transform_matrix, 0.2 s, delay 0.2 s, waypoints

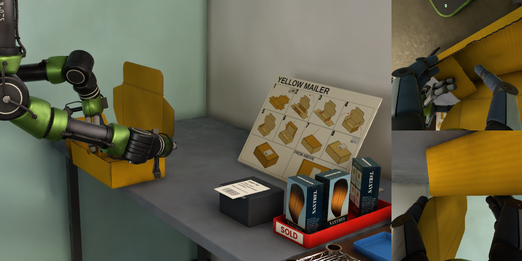R 486 -89 887, 29 88 -37, -95 30 -3, 113, tips 0 -66 145, 12 65 147, -12 64 147. L 372 -13 900, 5 -26 -96, 60 78 -17, 68, tips 0 43 146, 12 -42 147, -12 -41 147. Base. Camera -318 -1533 1398, 54 80 -27, 83 -56 0
right matrix: -0.087 -0.954 0.288 0.486 -0.361 0.300 0.883 -0.089 -0.929 -0.027 -0.370 0.887; gripper: 0.113; thumb: 0.000 -0.066 0.145; index: 0.012 0.065 0.147; middle: -0.012 0.064 0.147
left matrix: -0.796 0.603 0.053 0.372 0.572 0.778 -0.258 -0.013 -0.197 -0.175 -0.965 0.900; gripper: 0.068; thumb: 0.000 0.043 0.146; index: 0.012 -0.042 0.147; middle: -0.012 -0.041 0.147
base: 0.000 0.000 0.000

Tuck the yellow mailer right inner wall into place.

right matrix: -0.076 -0.954 0.290 0.485 -0.366 0.297 0.882 -0.087 -0.927 -0.039 -0.372 0.884; gripper: 0.104; thumb: 0.000 -0.060 0.148; index: 0.012 0.060 0.148; middle: -0.012 0.060 0.148
left matrix: -0.911 0.381 0.158 0.376 0.332 0.905 -0.268 -0.047 -0.244 -0.192 -0.951 0.906; gripper: 0.052; thumb: 0.000 0.035 0.145; index: 0.012 -0.036 0.146; middle: -0.012 -0.035 0.146
